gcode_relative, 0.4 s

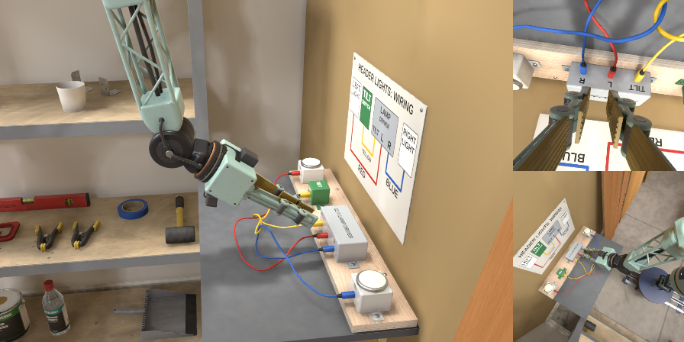R 910 281 118, 82 -1 -57, 1 100 0, 26. Camera 694 -598 689, 11 88 -46, 99 -12 0

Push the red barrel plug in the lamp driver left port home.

G91 G1 X27.6 Y15.8 Z-47.1
